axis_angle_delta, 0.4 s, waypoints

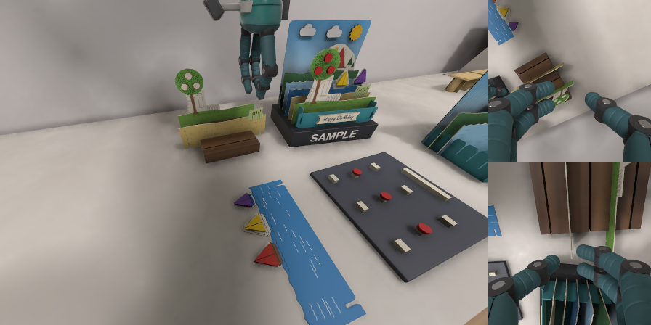R 526 56 119, -1 -1 -100, 87 49 -1, 18, tips 0 -20 144, 12 16 146, -12 16 146. L 436 220 272, 0 0 -100, 1 100 0, 34, tips 0 26 146, 12 -25 146, -12 -24 146. Base. Head 11 43. Camera 189 16 230, 72 14 -68, 19 -98 0

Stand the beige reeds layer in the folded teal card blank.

right position: 0.3 -0.1 -5.3; rotation: 0.02 -0.04 1.00 0.8; gripper: 2.4; thumb: 0.0 -0.2 0.1; index: 0.0 0.4 0.1; middle: 0.0 0.4 0.1
left position: 0.0 0.0 0.0; gripper: 3.3; thumb: 0.0 0.0 0.0; index: 0.0 0.0 0.0; middle: 0.0 -0.1 0.0
base: 0.0 0.0 0.0
